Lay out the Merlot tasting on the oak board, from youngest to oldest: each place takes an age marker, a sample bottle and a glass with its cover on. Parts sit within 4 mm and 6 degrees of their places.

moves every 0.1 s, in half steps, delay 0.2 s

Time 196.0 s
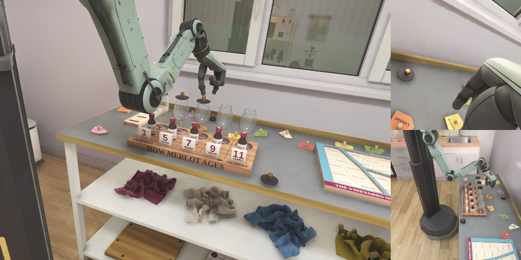C522 R521561508500600498583501555022t519527648i520585650m508552589r487548580e465546420

R522548588504492499500
R522548586504494499500
R523546583504494499500
R520544576
R520542570504496500500
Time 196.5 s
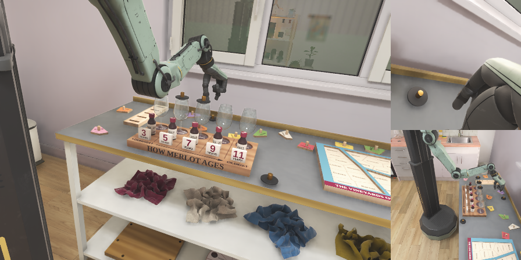C522 R527574532500600499579501561022t519527648i520585650m508552590r487548580e470538434

R517542562
R516542554502496499500
R513540546
R507534531
R504526518
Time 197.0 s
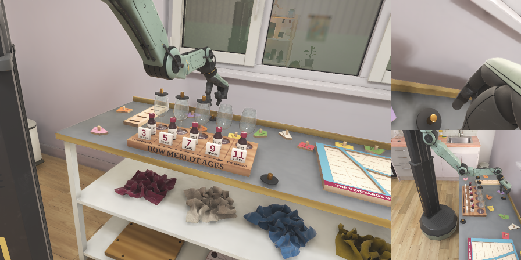C522 R532586550499600499577501564022t519527648i520585650m508552590r487548580e476526448

R502514506
hold
R500500500502498499500
hold
hold
